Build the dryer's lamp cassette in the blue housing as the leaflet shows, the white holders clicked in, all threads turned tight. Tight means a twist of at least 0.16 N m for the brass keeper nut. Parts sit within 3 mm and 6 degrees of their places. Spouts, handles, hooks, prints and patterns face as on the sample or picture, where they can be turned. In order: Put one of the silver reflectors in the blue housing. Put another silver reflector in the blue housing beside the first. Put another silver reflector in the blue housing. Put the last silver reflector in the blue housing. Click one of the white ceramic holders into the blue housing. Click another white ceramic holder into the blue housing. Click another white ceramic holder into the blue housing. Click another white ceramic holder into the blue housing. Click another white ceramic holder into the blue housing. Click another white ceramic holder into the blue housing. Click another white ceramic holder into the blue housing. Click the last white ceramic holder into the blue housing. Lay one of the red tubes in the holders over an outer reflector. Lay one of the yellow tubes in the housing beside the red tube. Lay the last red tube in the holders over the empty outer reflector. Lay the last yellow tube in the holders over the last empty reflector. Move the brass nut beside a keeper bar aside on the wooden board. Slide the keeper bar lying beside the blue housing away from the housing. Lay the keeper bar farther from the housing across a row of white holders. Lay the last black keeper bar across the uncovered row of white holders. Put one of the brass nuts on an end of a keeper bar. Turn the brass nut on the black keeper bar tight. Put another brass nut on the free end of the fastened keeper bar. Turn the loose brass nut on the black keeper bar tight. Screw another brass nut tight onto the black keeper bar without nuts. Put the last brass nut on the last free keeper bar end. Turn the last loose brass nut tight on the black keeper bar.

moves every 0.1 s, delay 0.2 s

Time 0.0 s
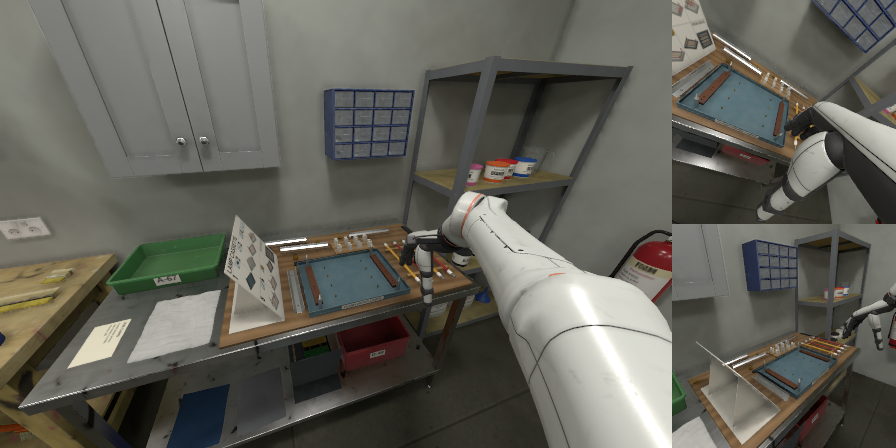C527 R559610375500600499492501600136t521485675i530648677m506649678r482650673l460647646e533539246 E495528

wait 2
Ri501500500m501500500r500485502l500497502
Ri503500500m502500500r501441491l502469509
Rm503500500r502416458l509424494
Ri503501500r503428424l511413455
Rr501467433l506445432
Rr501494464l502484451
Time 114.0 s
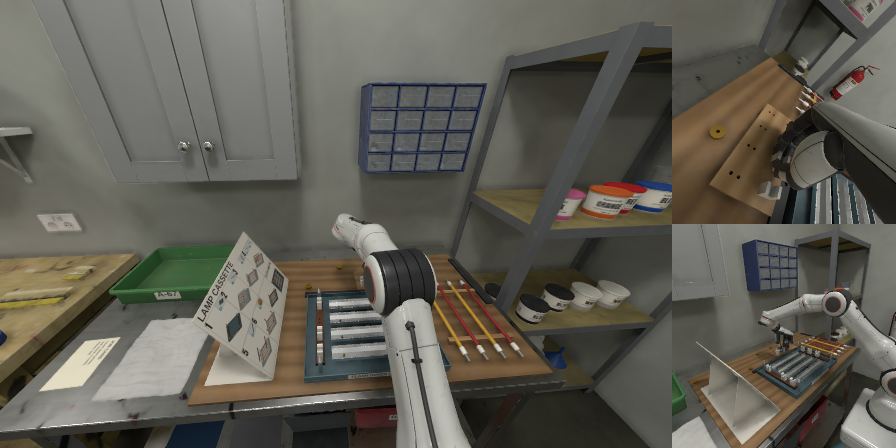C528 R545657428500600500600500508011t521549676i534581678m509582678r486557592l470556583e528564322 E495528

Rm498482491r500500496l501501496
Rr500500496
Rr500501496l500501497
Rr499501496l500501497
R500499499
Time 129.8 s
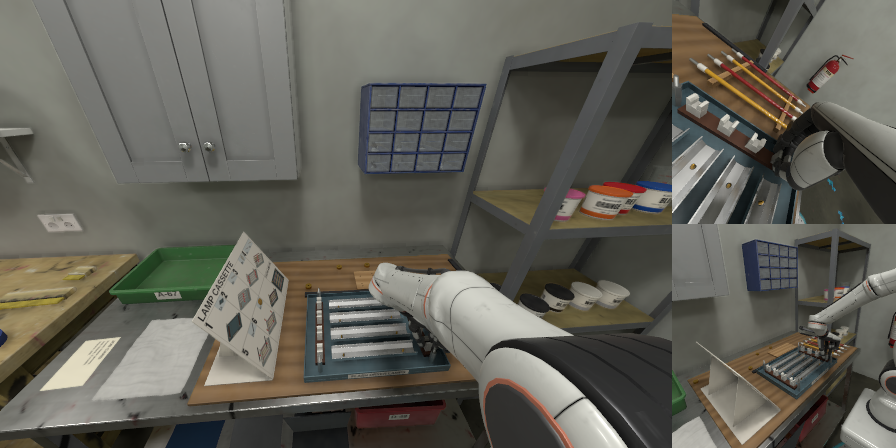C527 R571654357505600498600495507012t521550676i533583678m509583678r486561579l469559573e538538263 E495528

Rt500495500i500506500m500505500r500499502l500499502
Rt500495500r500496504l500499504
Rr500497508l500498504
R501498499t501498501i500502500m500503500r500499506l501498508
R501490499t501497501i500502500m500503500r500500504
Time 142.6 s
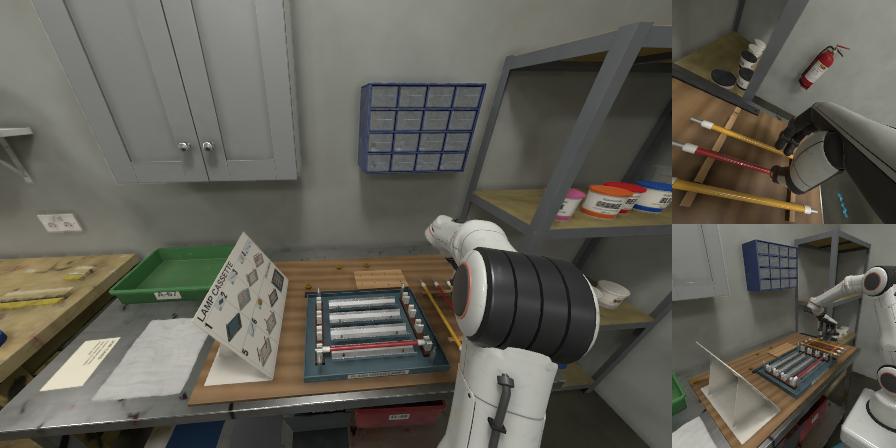C528 R614644387499600499599501489030t521541677i534592678m509592678r486557594l470555584e549545294 E495528

R510519503502494499500
R503508500
hold
hold
R499500500500500499500
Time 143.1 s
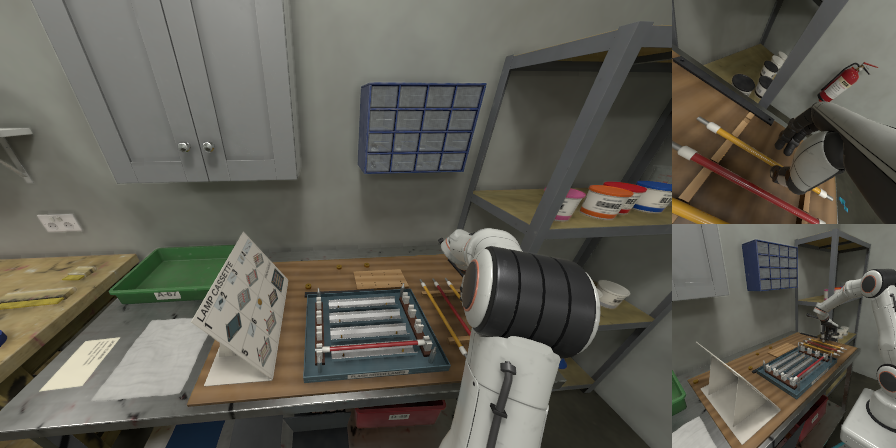C528 R624653391499600500600501507030t521541677i534592678m509592678r486557594l470555584e554547297 E495528

hold
hold
R498505499t500506500i500493500m500494500
R497511499
R498514499500499500500t500506500i500493500m500494500
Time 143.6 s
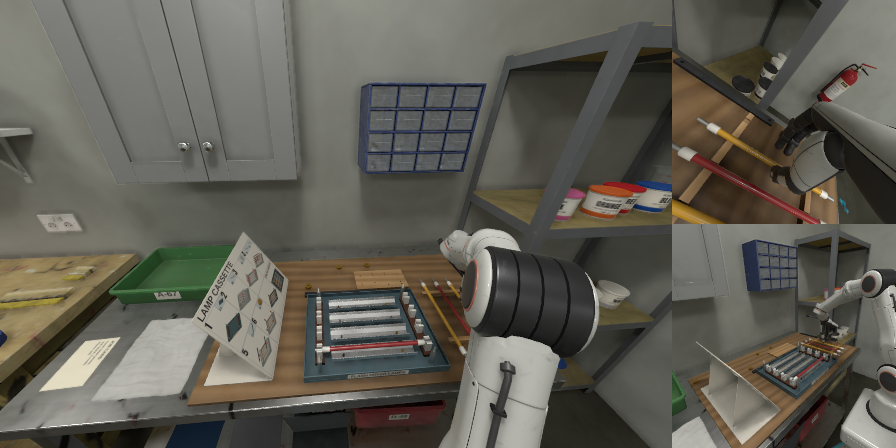C528 R624654391500600500600500507030t521541677i534592678m509592678r486557594l470555584e554547297 E495528

R499512499t500505500i500493500m500494500
R500507499t500505500i500493500m500494500
Rt500505499i500493499m500494499
Rt500505499i500493499m500493499
Rt500501499i499497499m500498499
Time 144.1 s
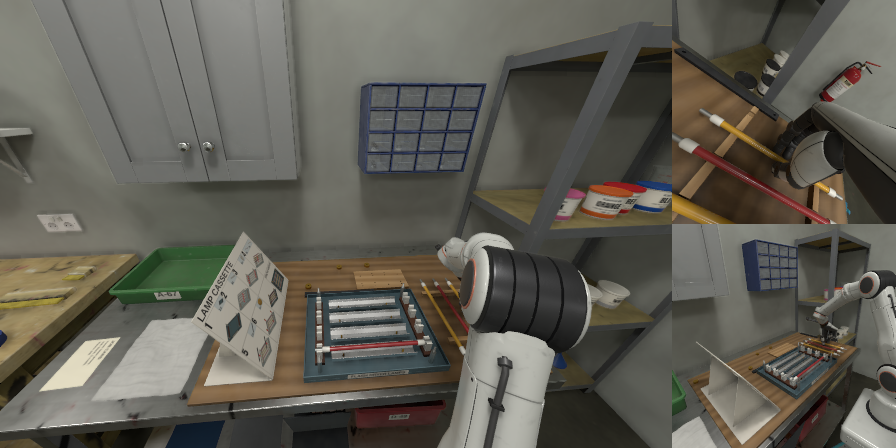C528 R623660391500600500600500508010t522550677i534581679m509581679r486557594l470555584e554548299 E495528

Rt500506498i499496498m499497498r500500499l500500499
Rt501511497i498494498m499496498r500500496l500501497
Rt501514496i498493497m499494497l501501496
Ri498493498r500500496l501501496
Rr500500496l501501496
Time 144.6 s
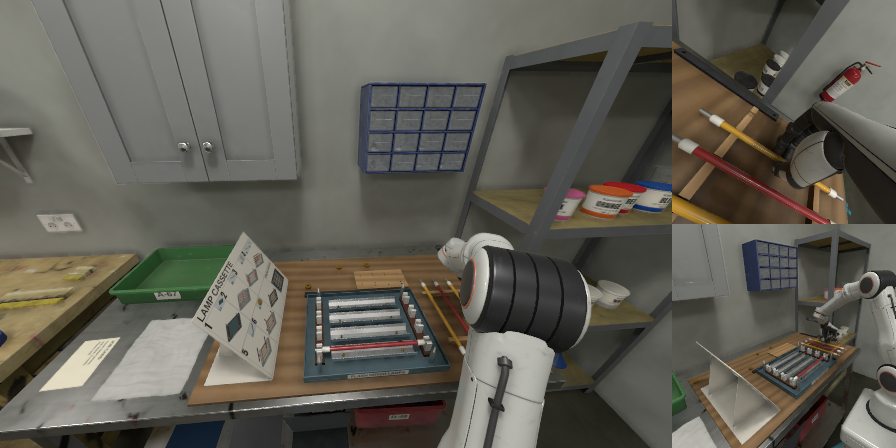C528 R623660391500600500600500508007t521551676i534579678m509579678r486557591l470556582e554548299 E495528

Rr500501496
Rr500501496l500501497
Rr500501496l500501497
R499498499
R498498499r500501496l500501497
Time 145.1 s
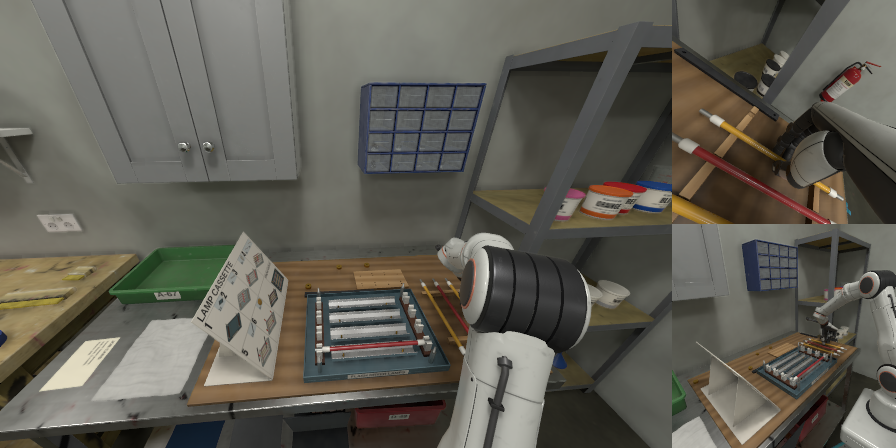C528 R623660391500600500600500508007t521551676i534579678m509579678r486557586l470557577e554548299 E495528

hold
R499499499
Ri499492497r499502498l500501499
hold
R498492499500501500500
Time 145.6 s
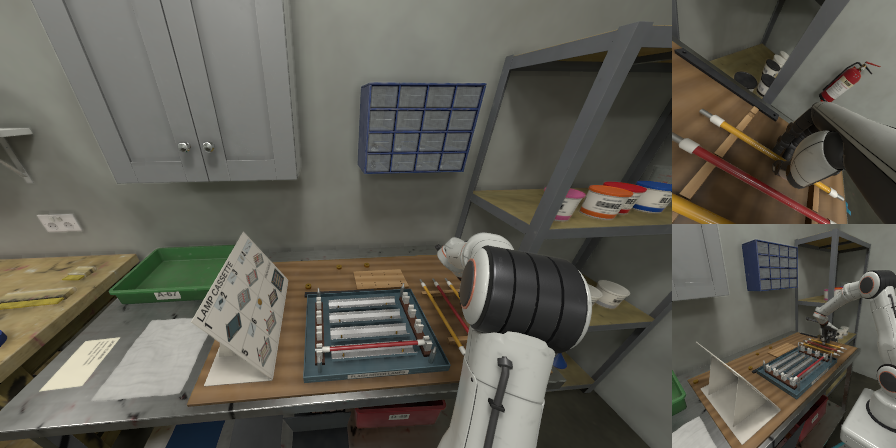C528 R623660391500600500600500508007t521551676i534579679m509579678r486559581l469559573e554548299 E495528

R497480498500502500500r500502499
R490469497501505500500
R479463494501511500500
R469467491500515500500
R464475490499517501500
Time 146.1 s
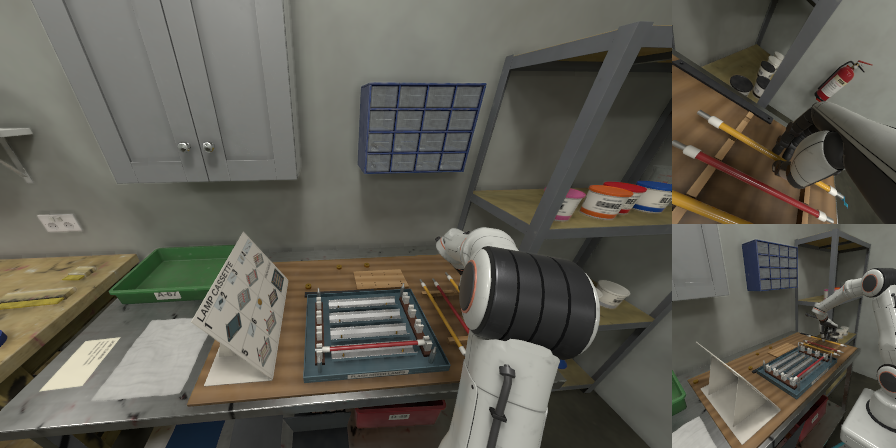C528 R620650391500600501600500501007t521551676i534578678m509579678r486561579l469560573e552546296 E495528

R462483490499518501500
R463488490499518501500
R462491489499518501500
R462493489499518501500
R461495490499518501500
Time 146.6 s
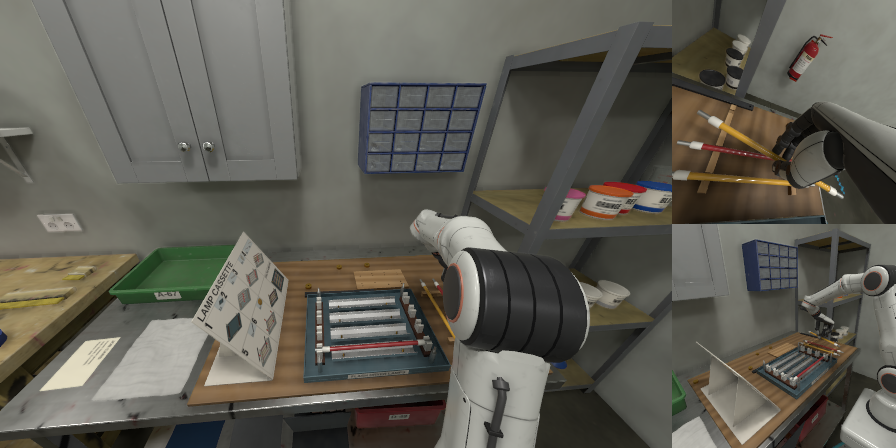C528 R600639386501600502595500469007t521551676i534578678m509579678r486561579l469560573e546544294 E495528

R462496490499518501500
R462497490499518502500
R462498489499518502500
R462499489499518501500
R462499489499518501500
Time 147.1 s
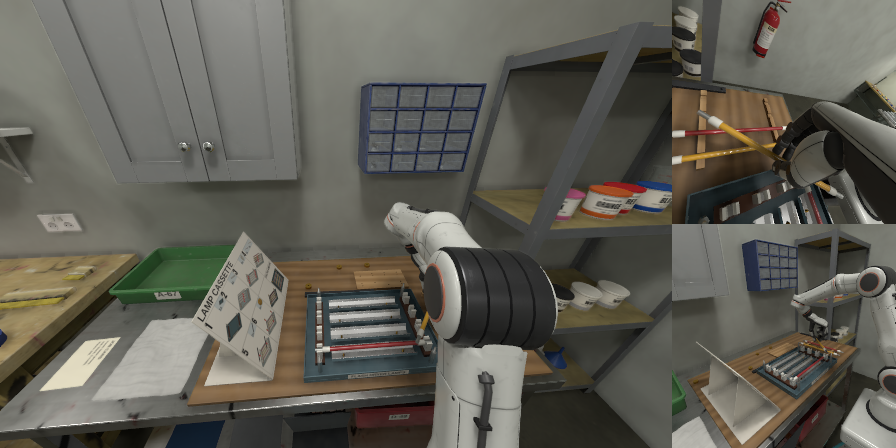C528 R580636381501600502579500439007t521551676i534578678m509579678r486561579l469560573e541545296 E495528

R462499489499518502500
R463499490500518502500
R462500489499518501500
R462500489499518501500
R463502490500518501500
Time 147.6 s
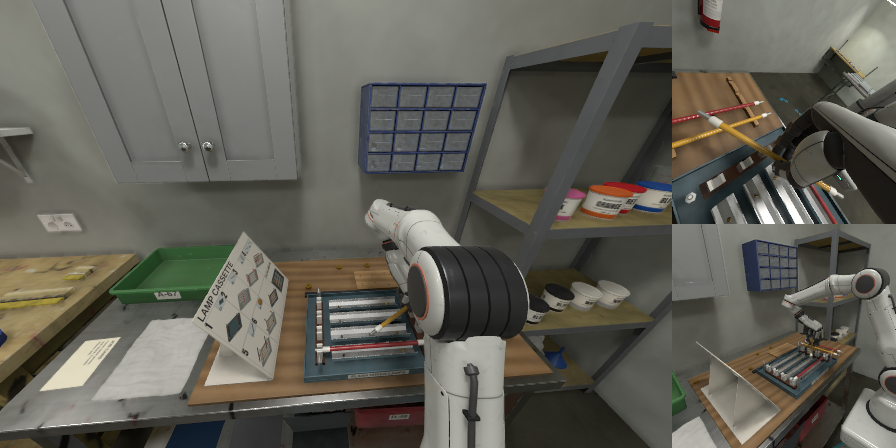C528 R557636375502600501551500414007t521551676i534578678m509579678r486561579l469560573e537547300 E495528

R463504489500518501500
R462508489499519501500
R463512489499518502500
R469518491500516502500
R479522493500511501500
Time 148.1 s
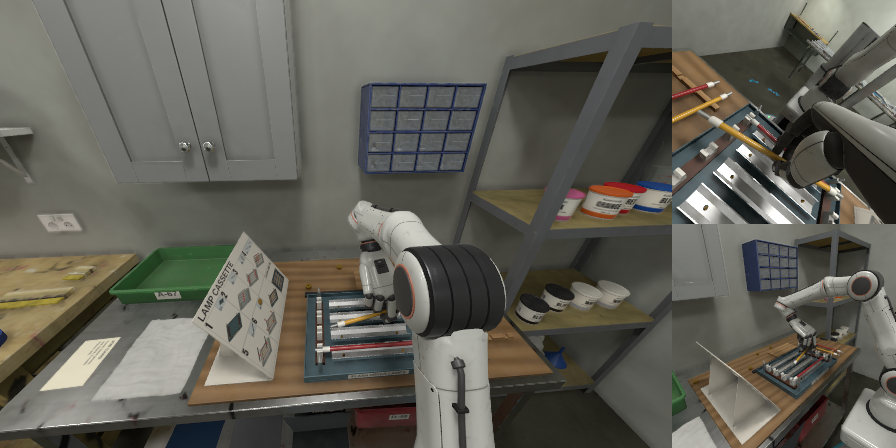C528 R536639370503600500519500402007t521551676i534578678m509579678r486561579l469560573e534548302 E495528

R489519496500507501500
R496510498
hold
R501499498
hold
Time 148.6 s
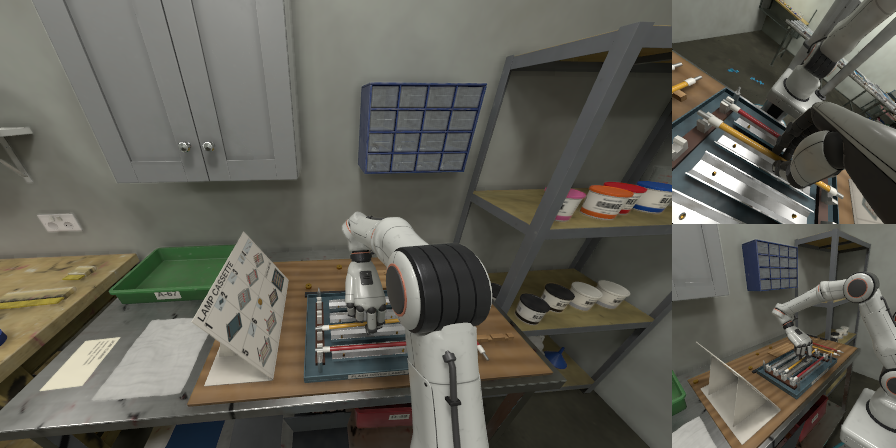C528 R530647368503600500508500400007t521551676i534578678m509579678r486561579l469560573e533549304 E495528

R501501499500500501500
R501505499500502502500
R501509499
R501511499
R500509499500501500500
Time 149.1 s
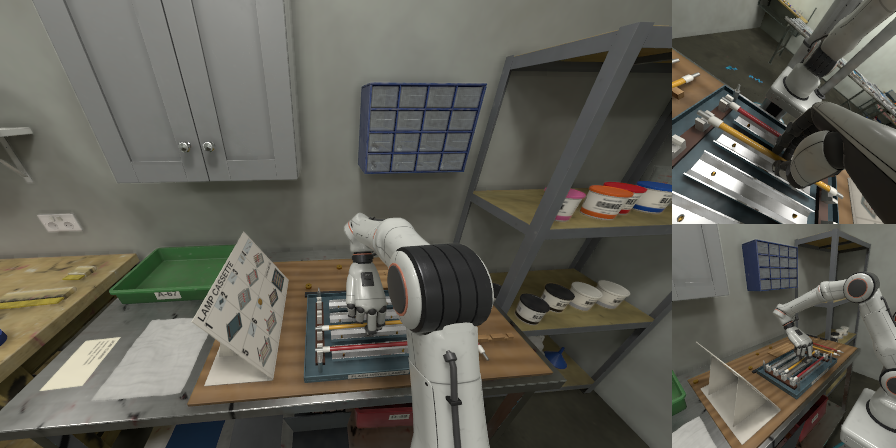C528 R530649368501600500506500400007t521551676i534578678m509579678r486561579l469560573e533550305 E495528

hold
hold
hold
hold
R501499499
R502499499t502513496m500495498
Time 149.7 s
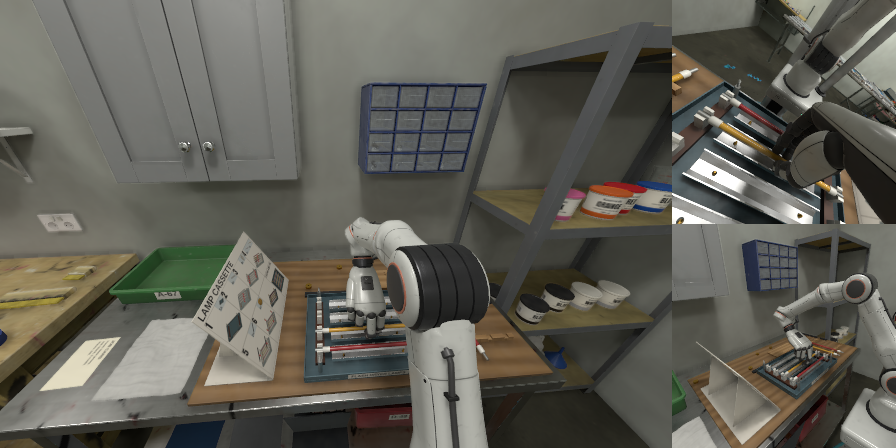C528 R530652368501600500505500400007t521551676i534578678m509579678r486561579l469560573e533550305 E495528

hold
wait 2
Rt501507498i499496499m500497499
Rt499500500i500499500m499500500
Rt500499500i500501500m500501500
Rt500499500i500502500m500502500
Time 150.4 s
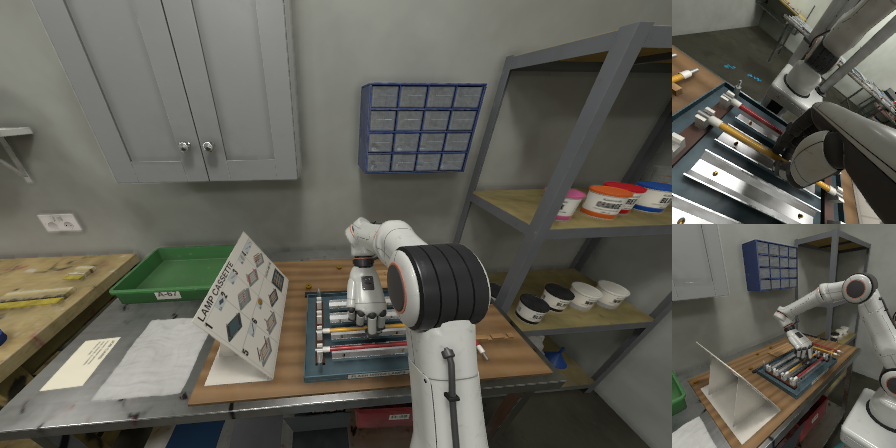C528 R530652368501600500505500400007t521551676i534579678m509580678r486561579l469560573e533550305 E495528

Rt500498500i500503500m500502500
Rt500498500i500503500m500503500
Rt500494500i500508500m500507500r500497504l501497503
Rt500496500r500496505l500498504
Rt500498500i499505500r500497509l501497508
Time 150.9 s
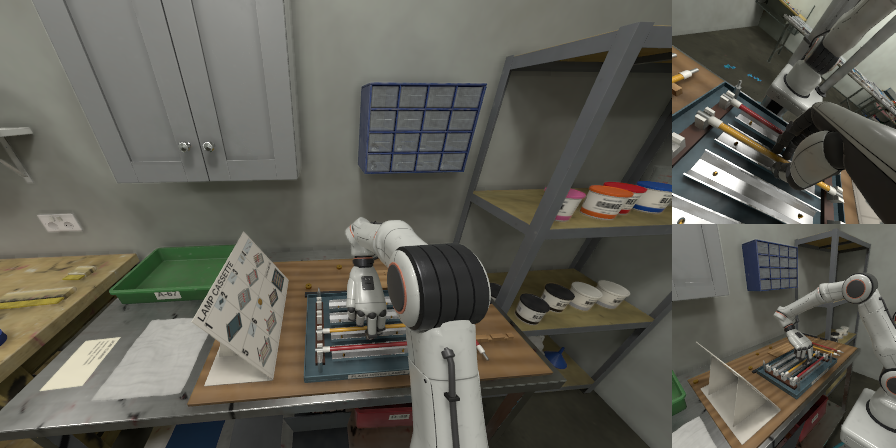C528 R530651368501600500505500400014t521547677i534582678m509583678r486561580l469560573e533550305 E495528

R501497499r500499506l500499505
R503486499500498500500t501497500i500504500m500504500
R506476500500496500500r500500503l501500502
R516477503500490500500r500500503l501500502
R527483507500485500500t500499500r500500503l501500502
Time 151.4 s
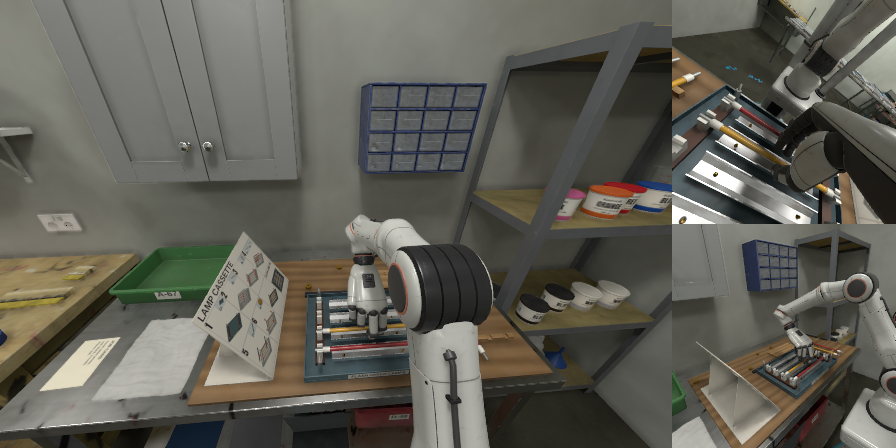C528 R531648368501600500507500400026t521543677i534590678m509590678r486557589l469556580e533550304 E495528

R532490508500483500500r500500503l500500502
R532494508500482499500l500500502
R533497509500482499500r500500502
R532499508500482499500l501499501
R532499508500482499500
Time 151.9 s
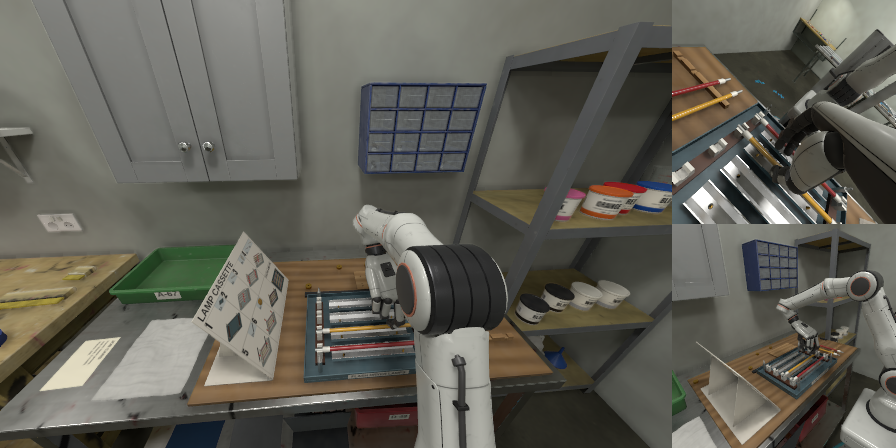C528 R546641372500600500536500407030t521541677i534592678m509592678r486557593l469556584e535548302 E495528

R532499508500482499500
R532499508501482499500
R533500508501482498500
R532499508501483499500
R531499508501482499500
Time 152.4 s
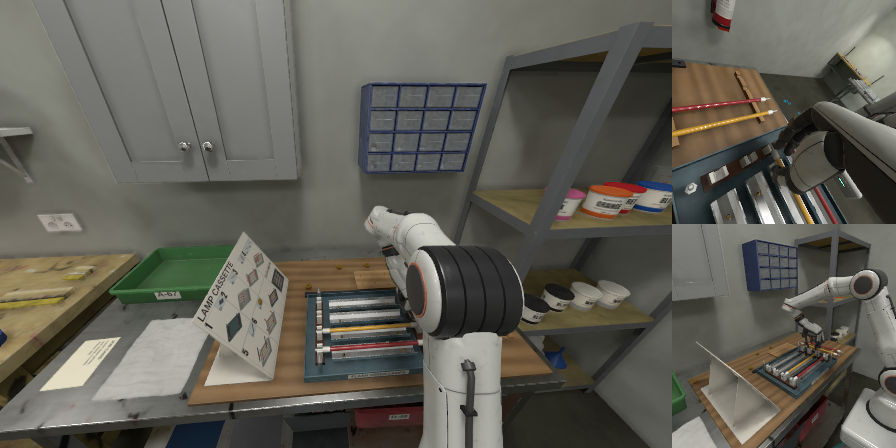C528 R563641377499600500565500424030t521541677i534592678m509592678r486557594l470555584e538547300 E495528

R532499508501482499500
R532500508501482499500
R533500508501482499500
R532500508501482499500
R531501508501482499500
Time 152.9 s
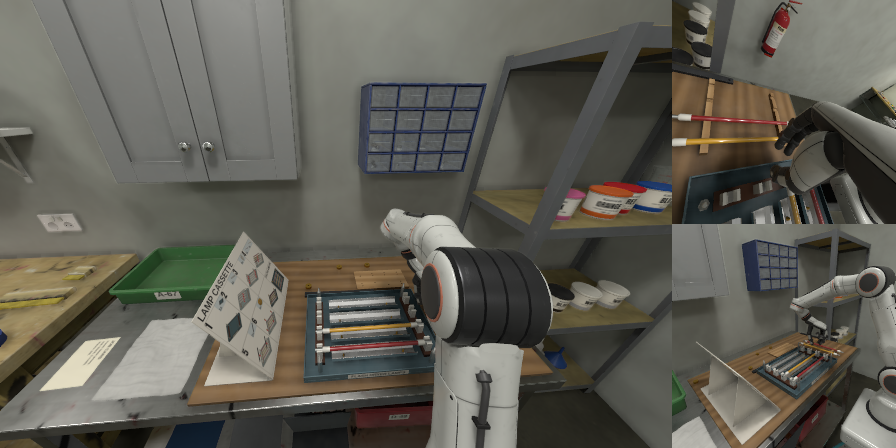C528 R582641382499600500588501453030t521541677i534592678m509592678r486557594l470555584e542545296 E495528

R531502508501483499500
R531504508501483499500
R532506508501482499500
R531510508501482499500
R530515508501483499500
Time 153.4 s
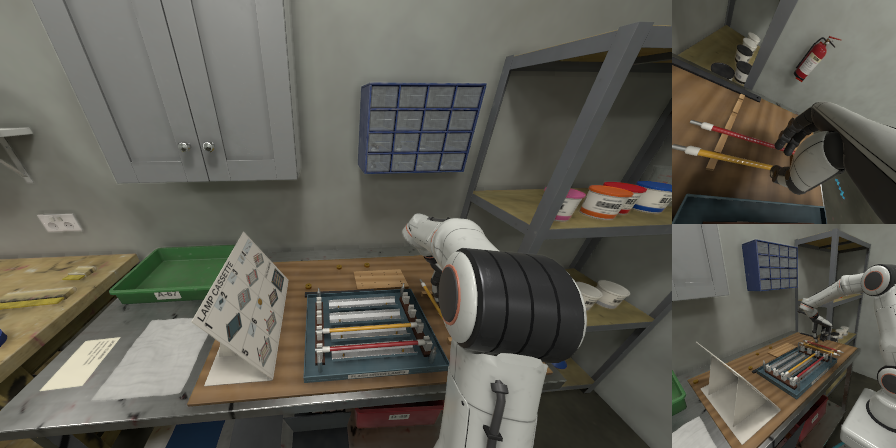C528 R599644387499600499599501485030t521541677i534592678m509592678r486557594l470555584e545544293 E495528

R522520506502487499500
R514522503502491499500
R507514501
R502504499501499499500
hold
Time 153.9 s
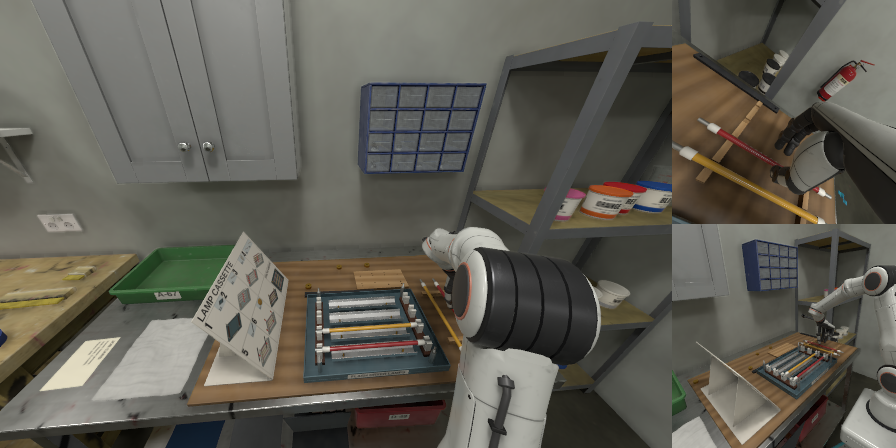C528 R610653390499600500600501507030t521541677i534592678m509592678r486557594l470555584e549545294 E495528

hold
hold
hold
R499499500
hold
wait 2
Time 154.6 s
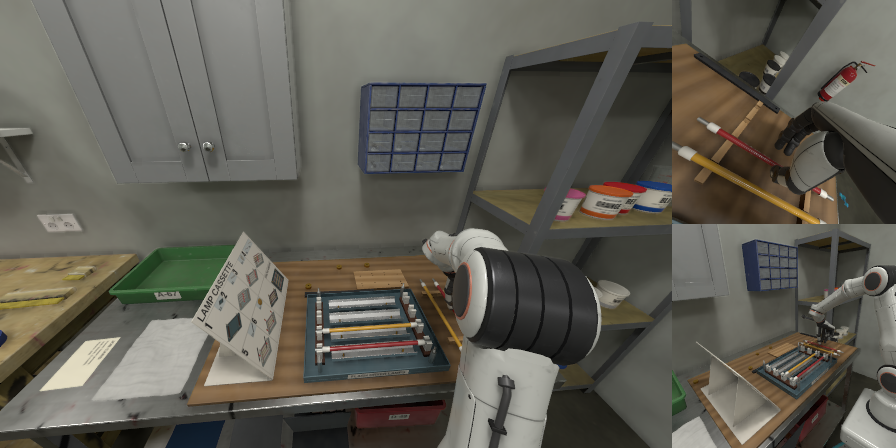C528 R610653390499600500600501507030t521541677i534592678m509592678r486557594l470555584e549545294 E495528

R499506499t500505500i500493500m500494500
R498512499
R499514499t500505500i499493500m500494500
R499512499t500505500i499493500m500494500
R499507499t500504500i500493500m500494500
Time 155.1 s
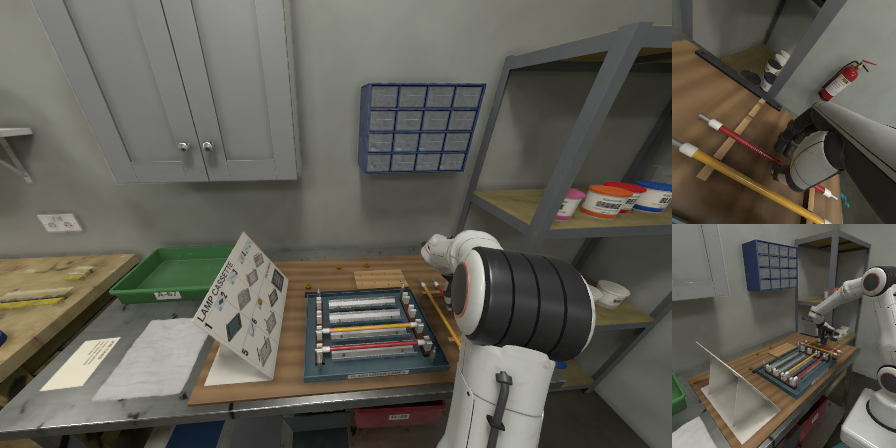C528 R609657390499600500600501507020t522545677i534586679m509587678r486557594l470555584e549545295 E495528

Rt500505500i500493500m500494500
R500499499t500505500i500497499m500494499
Rt500505500m500499499
Rt500503499i499495499m500497499
Rt500508497i499492498m499496498r500500497l500501498
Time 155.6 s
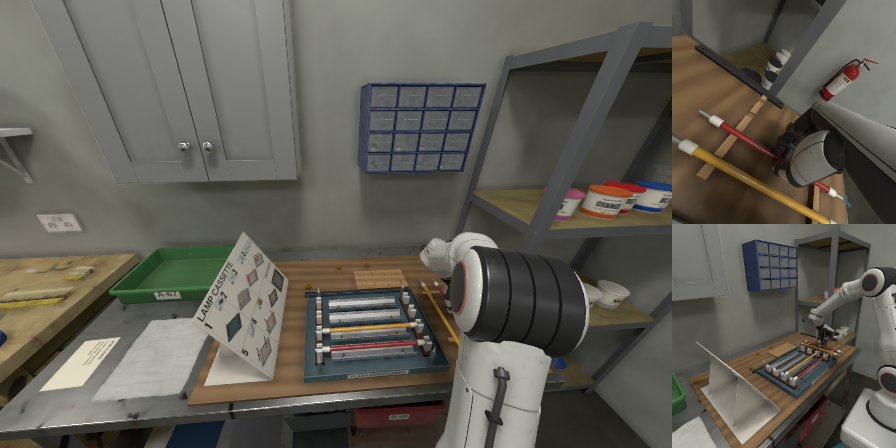C528 R609659390500600500600500507008t522550677i534580679m509580679r486557594l470555584e549546296 E495528

Rt501512495i498490497m499493497r500500496l501500496
Rr500500496l501501496
Rt501512496r500500496l501501496
R499499499500499500500r500500496l501501496
Rr500500496
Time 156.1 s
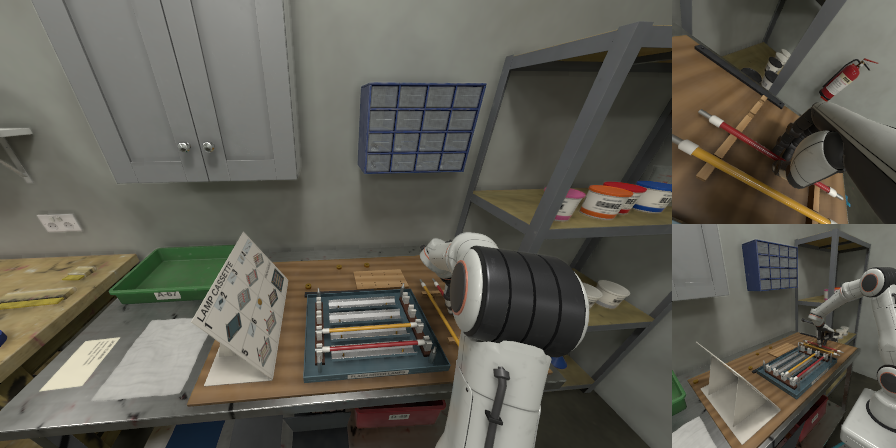C528 R609660390500600500600500507007t522551676i534579679m509579678r486557590l470556580e549546296 E495528

Rr500501496l500501497
R499497499r500501496l500501497
R498486499500499500500
R495473499500497500500r499501496l500501497
R486464500500491500500
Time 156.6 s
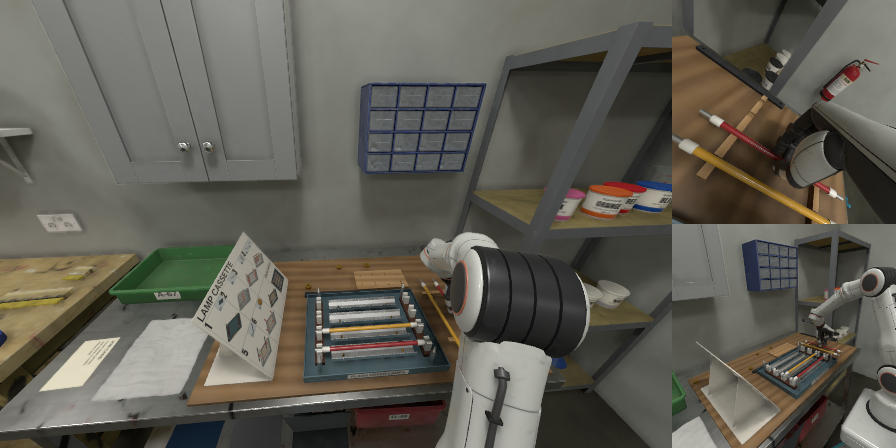C528 R609659390500600500600500508006t522551676i534579679m509579678r486558584l470558575e549546296 E495528

R477464501500486500500
R471471502500484500500m500495498r500502499l500501499
R468478503500483500500
R467485502500482500500
R467488502501482501500r499502499
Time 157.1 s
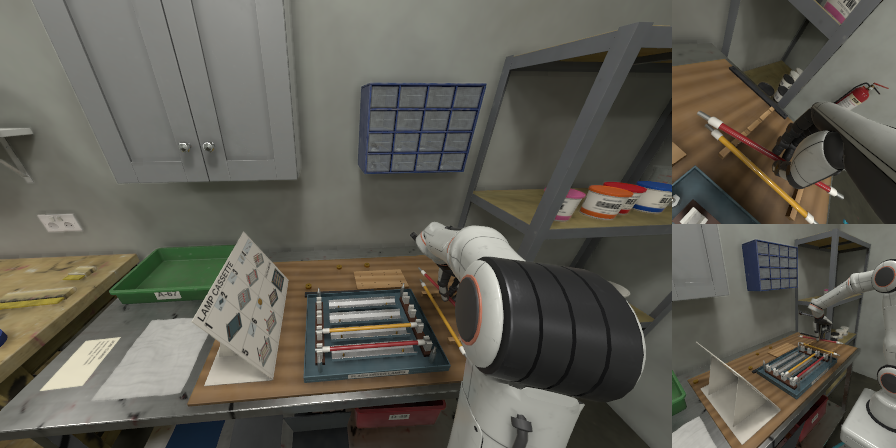C528 R599643392500600500596500529006t521551676i534578679m509579678r486559580l469559573e545541285 E495528

R467491502501482501500
R467493503500482501500
R467495503500482501500
R468496503501482501500
R468496503501482501500
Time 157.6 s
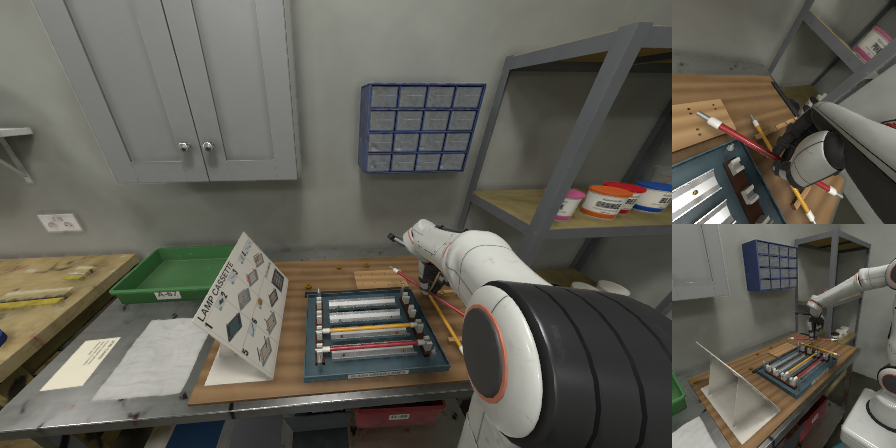C528 R579637394500600500578500563006t521551676i534578679m509579678r485561580l469560572e540539273 E495528

R467497502500483501500
R467498502500483501500
R467498503501482501500
R468499503501482501500
R468499503500482501500
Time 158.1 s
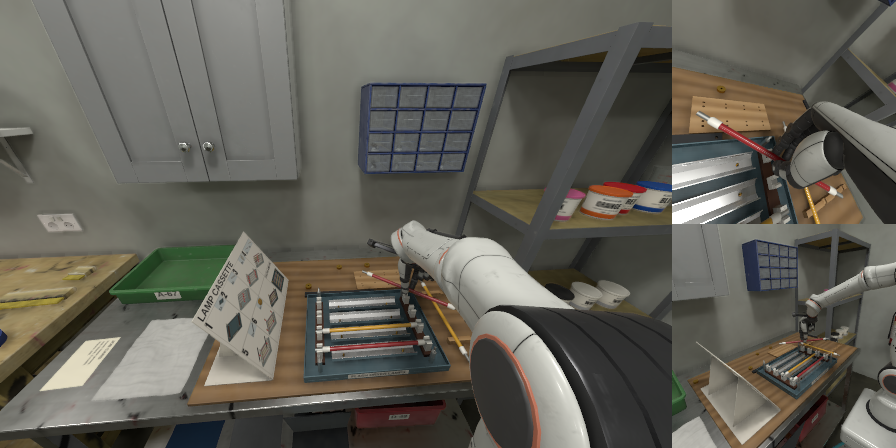C528 R562636395501600500556500583006t521551676i534578679m509579678r485561580l469560572e539538268 E495528

R468500503500482501500
R467501503500483502500
R467503503500483502500
R468505503501483501500
R468510503501482501500
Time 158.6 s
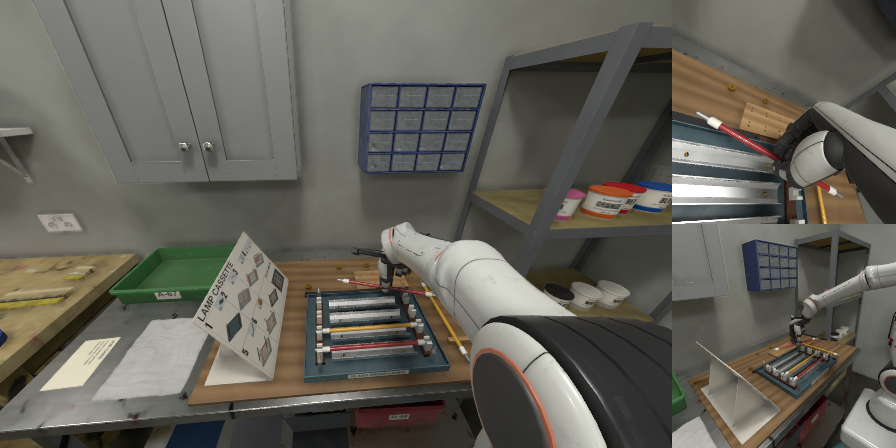C528 R544636397500600500525500597006t521551676i534578679m509579678r485561580l469560572e539538266 E495528

R469515502500483502500
R476520502500486502500
R485522501500491501500
R494514500500496501500
hold
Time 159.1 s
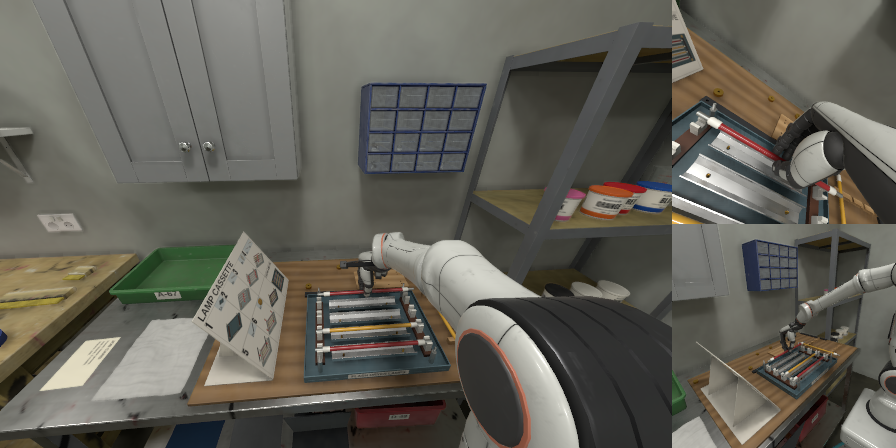C528 R528645399500600500494500600006t521551676i534578679m509579678r485561580l469560572e538538272 E495528

hold
hold
R500504500500502501500
R499509500500503501500
R499512499
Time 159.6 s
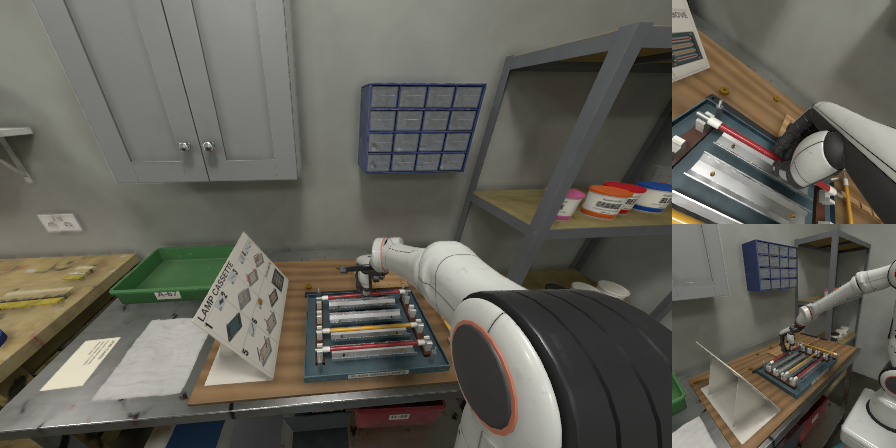C528 R528647399499600500493500600006t521551676i534578679m509579678r485561580l469560572e538538273 E495528

R499512499500501500500
R500507500
hold
R501499499
hold
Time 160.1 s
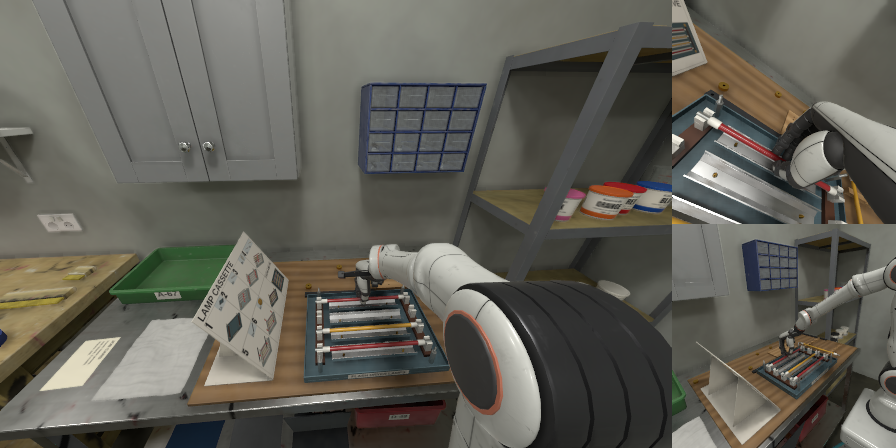C528 R527652399499600500496500600006t521551676i534578679m509579678r485561580l469560572e538539275 E495528

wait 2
Rt501507498i499496499m500497499
Rt500501500i500499500m500499500
Rt500499500i500501500m500501500
R500499499t500498500i500502500m500502500
Rt500498500i500502500m500503500
Rt500497500i500503500m500503500
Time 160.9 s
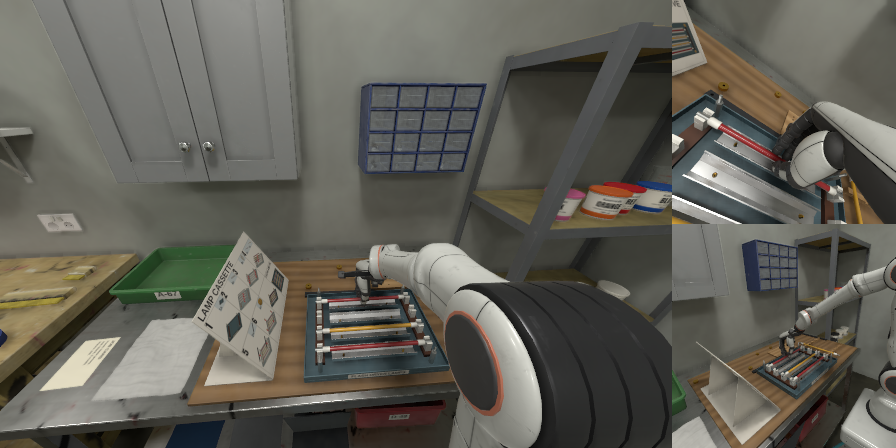C528 R527652399499600500496500600009t521549677i534579679m509580678r485561580l469560572e538539275 E495528

Rt500495500i500509500m500507500r500497504l501497503
Rt500497500i500508499r501495505l500498504
Ri500505499r500499507l501497508
Rr500499505l501499504
R501497500t500499500i500502500m500502500l502497505
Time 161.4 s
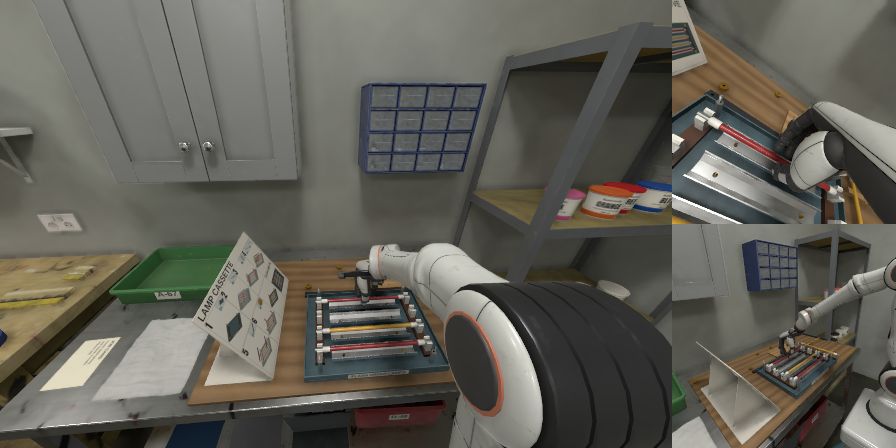C528 R527652399499600500496500600021t521544677i534587679m509587678r486558583l469557575e538539275 E495528

R503486499500502500500t500496500i500504500m500504499r500500503l501498504
R507476498500505500500r500500503
R516476497500510500500m500502500r500500503l500500502
R525484496499516500500r500500503l500501502
R530491495499518500500r500500503
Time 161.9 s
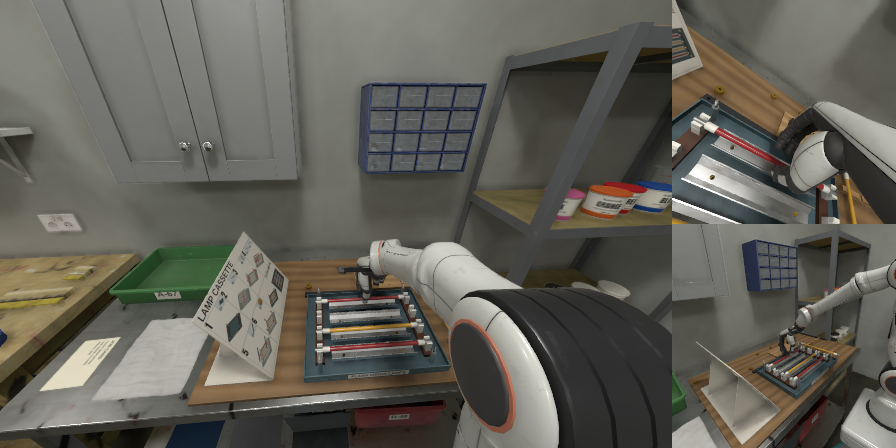C528 R529645399499600500501500600029t521541677i534592678m509592677r486557590l470554583e538538271 E495528

R531495495500519499500
R530498495500519499500
R529499496499518499500
R530500496499519499500
R530500496500519499500
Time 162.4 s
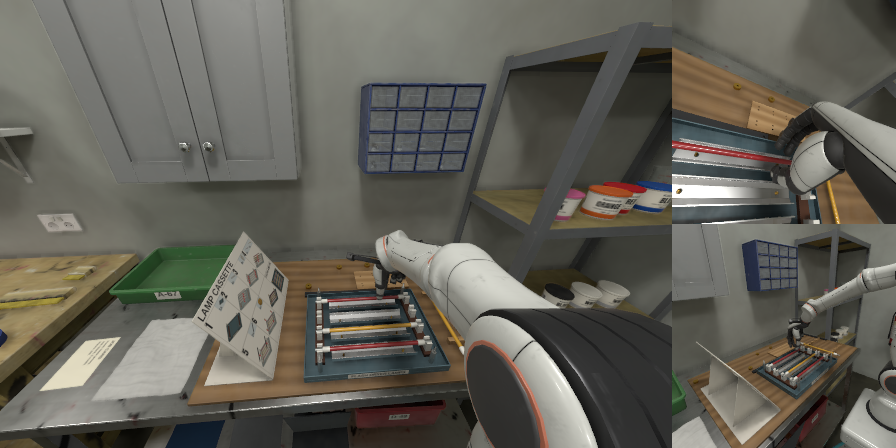C528 R545641397498600500535501594030t521541677i534592678m509592678r486557593l470555584e539538268 E495528

R530500495500519499500
R529501495499519499500
R530501495499519499500
R530501496499519499500
R530502496499518499500
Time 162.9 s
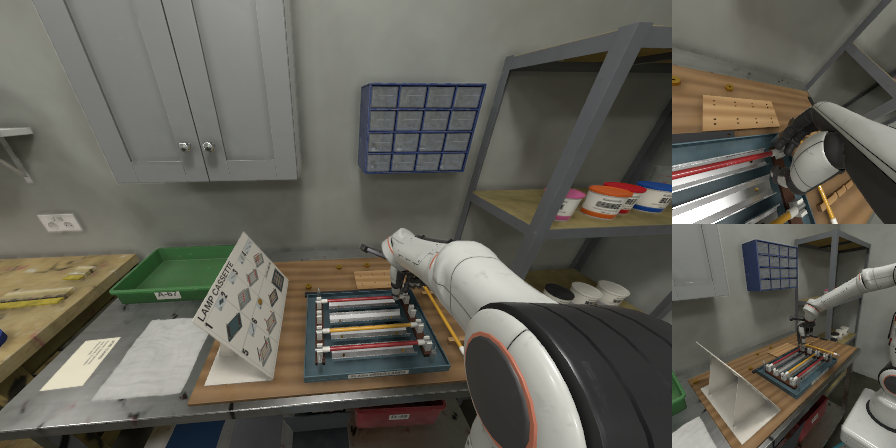C528 R561641394498600500566501575030t521541677i534592678m509592678r486557593l470555584e539538270 E495528

R530503496499518499500
R529503495499519499500
R529504495500519499500
R529506496500518499500
R529508496499518499500
